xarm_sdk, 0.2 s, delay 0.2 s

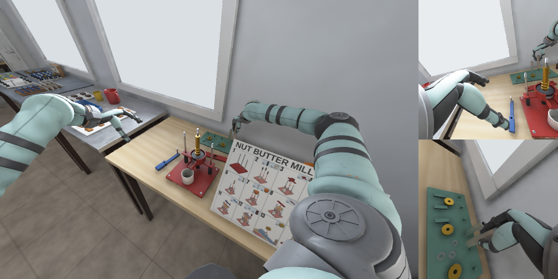R 553 -551 964, 0 0 -100, 92 -40 0, 10, tips 12 28 104, 20 49 105, 5 52 105. L 602 -67 1108, -17 -48 -86, -79 59 -17, 81, tips 13 9 103, 20 -87 105, 5 -88 106. Base. Head -34 34. Camera 118 -52 1411, 63 -46 -63, -55 -83 5
right.set_servo_cartesian([552.9, -550.7, 963.7, 179.8, 0.0, 66.6])
right.set_gripper_position(106)
right.move_thumb(12.5, 27.5, 104.1)
right.move_index(20.3, 48.7, 105.3)
right.move_middle(5.5, 51.6, 105.3)
left.set_servo_cartesian([602.5, -67.2, 1108.4, -168.7, -28.7, -132.2])
left.set_gripper_position(850)
left.move_thumb(12.7, 9.4, 103.4)
left.move_index(19.7, -87.2, 105.0)
left.move_middle(5.0, -88.5, 105.5)
base.move(0.0, 0.0, 0.0)
head.move(-33.8, 34.5)

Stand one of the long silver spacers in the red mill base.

right.set_servo_cartesian([559.4, -466.8, 1010.4, 179.3, 0.2, 63.9])
right.set_gripper_position(0)
right.move_thumb(13.5, 38.3, 100.5)
right.move_index(19.2, 43.6, 103.5)
right.move_middle(5.2, 46.2, 103.2)
left.set_servo_cartesian([602.4, -66.8, 1108.4, -168.7, -28.7, -132.2])
left.move_thumb(12.4, 10.3, 103.2)
left.move_index(19.8, -88.8, 105.1)
left.move_middle(5.0, -89.1, 105.4)
